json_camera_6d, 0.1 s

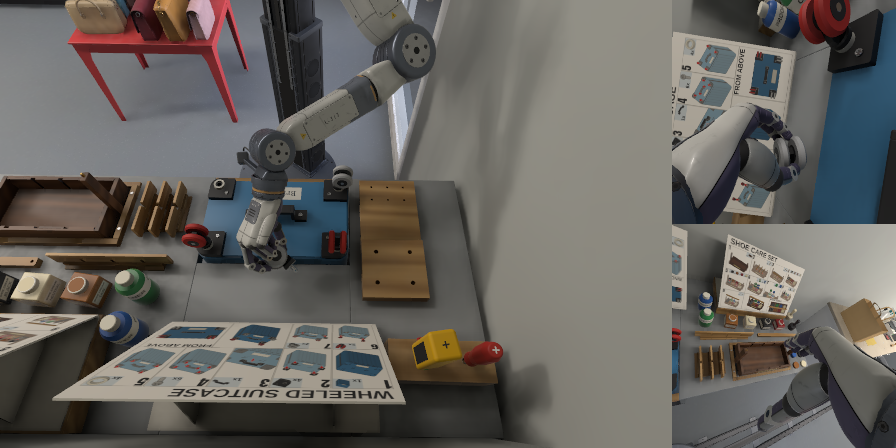R -433 -377 498, -1 49 87, -63 67 -38, 96, tips 15 -12 123, 21 106 124, 4 106 125, -13 107 122, -28 104 102. L -130 66 704, 33 69 64, 66 -66 37, 34, tips 15 -22 124, 24 -70 125, 6 -72 125, -10 -41 57, -22 -41 51. Base. Camera 723, 1 -49 -87
{"right": {"position": [-0.433, -0.377, 0.498], "rotation": [0.777, 0.554, -0.299, -0.630, 0.675, -0.385], "gripper": 0.096, "thumb": [0.015, -0.012, 0.123], "index": [0.021, 0.106, 0.124], "middle": [0.004, 0.106, 0.125], "ring": [-0.013, 0.107, 0.122], "little": [-0.028, 0.104, 0.102]}, "left": {"position": [-0.130, 0.066, 0.704], "rotation": [-0.680, -0.301, 0.668, 0.657, -0.655, 0.373], "gripper": 0.034, "thumb": [0.015, -0.022, 0.124], "index": [0.024, -0.070, 0.125], "middle": [0.006, -0.072, 0.125], "ring": [-0.010, -0.041, 0.057], "little": [-0.022, -0.041, 0.051]}, "base": [0.000, 0.000, 0.000]}

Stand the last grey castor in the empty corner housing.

{"right": {"position": [-0.434, -0.376, 0.498], "rotation": [0.777, 0.555, -0.298, -0.630, 0.675, -0.384], "gripper": 0.096, "thumb": [0.015, -0.012, 0.123], "index": [0.021, 0.106, 0.124], "middle": [0.004, 0.106, 0.125], "ring": [-0.013, 0.107, 0.122], "little": [-0.028, 0.104, 0.102]}, "left": {"position": [-0.154, 0.031, 0.702], "rotation": [-0.576, -0.560, 0.595, 0.805, -0.516, 0.293], "gripper": 0.019, "thumb": [0.017, -0.041, 0.119], "index": [0.023, -0.062, 0.124], "middle": [0.006, -0.061, 0.122], "ring": [-0.010, -0.042, 0.056], "little": [-0.021, -0.041, 0.051]}, "base": [0.000, 0.000, 0.000]}
